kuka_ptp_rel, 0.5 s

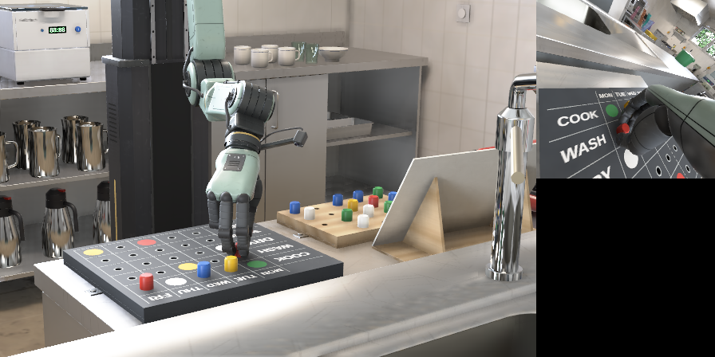R joints 18 10 88 -21 -65 35, 604 -225 23, 2 -1 -100, 64 -77 2, 16, tips 20 40 148, 31 76 149, 7 74 149, -13 52 68. Torso joints 784. Camera 1855 -1032 511, -80 55 -24, 57 82 1

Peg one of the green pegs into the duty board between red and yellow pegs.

PTP_REL {A1 -2.44, A2 -1.11, A3 7.19, A4 -0.52, A5 -6.52, A6 0.06}
GRIP(30.5)
SET_thumb({thumb_x 0.0, thumb_y -8.1, thumb_z 0.1})
SET_index({index_x 0.0, index_y 5.8, index_z 0.6})
SET_middle({middle_x 1.0, middle_y 5.7, middle_z 0.0})
SET_ring({ring_x 0.0, ring_y -3.2, ring_z 9.5})
